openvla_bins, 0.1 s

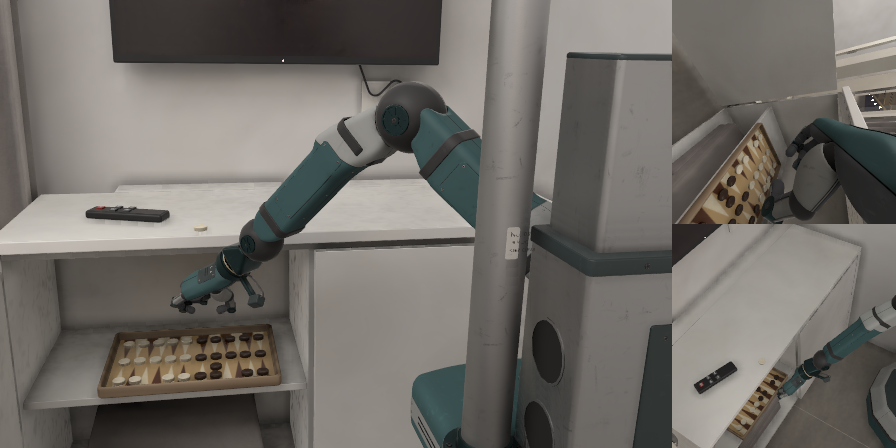R -248 170 1273, -4 64 77, -100 0 -5, 24, tips 16 20 106, 16 74 108, 6 43 74. Camera 1091, 1 -96 -26

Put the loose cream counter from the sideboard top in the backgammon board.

128 110 124 127 130 128 64 128 128 128 128 128 128 128 128 128
